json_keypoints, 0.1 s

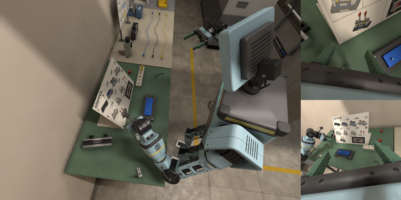R 375 -308 402, 64 68 -36, 71 -70 -9, 110. L 516 252 112, 53 -22 -82, -38 -93 0, 74. Base. Camera 290 547 984, 18 -50 -85, -90 -43 6
{"right": {"points": [298.3, -390.4, 444.8, 328.7, -262.6, 407.9, 420.5, -353.9, 396.3]}, "left": {"points": [451.9, 277.8, 209.6, 498.2, 207.9, 111.6, 533.8, 295.4, 111.6]}, "base": [0.0, 0.0, 0.000]}

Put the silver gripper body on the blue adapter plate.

{"right": {"points": [298.5, -390.3, 444.8, 328.8, -262.5, 407.7, 420.6, -353.8, 396.1]}, "left": {"points": [464.7, 301.7, 212.6, 521.4, 239.9, 114.6, 542.9, 332.0, 114.6]}, "base": [0.0, -0.1, 0.000]}
